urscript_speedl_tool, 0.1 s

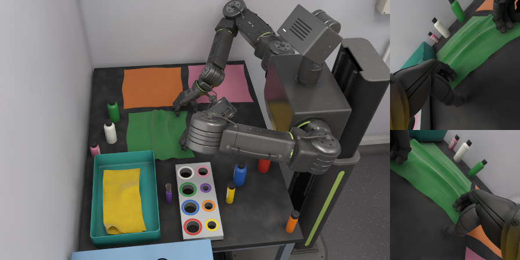R -7 1094 1110, -1 100 0, -99 -1 -12, 47, tips 13 8 104, 17 70 105, 4 66 105, -11 71 102, -24 73 92. L 21 1093 950, 0 100 0, 99 0 12, 48, tips 12 -8 104, 17 -71 105, 3 -68 105, -10 -71 102, -23 -73 92. Base. Camera 1107, 2 73 68, 100 -3 0

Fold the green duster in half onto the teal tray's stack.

speedl(in_tool([0.006, 0.020, -0.065, 0.00, 0.00, 0.00]), a=5) # right
rq_move(107) # right
set_thumb([0.000, 0.000, 0.000]) # right
set_index([0.000, 0.000, 0.000]) # right
set_middle([-0.007, 0.012, 0.007]) # right
set_ring([0.000, 0.000, 0.000]) # right
set_little([0.000, 0.000, 0.000]) # right
speedl(in_tool([-0.008, -0.029, -0.056, -0.07, -0.02, 0.02]), a=5) # left
rq_move(101) # left
set_thumb([0.000, 0.000, 0.000]) # left
set_index([0.000, 0.000, 0.000]) # left
set_middle([0.007, -0.031, 0.002]) # left
set_ring([0.000, 0.000, 0.000]) # left
set_little([0.000, 0.000, 0.000]) # left
set_base([0.000, 0.000, 0.00])
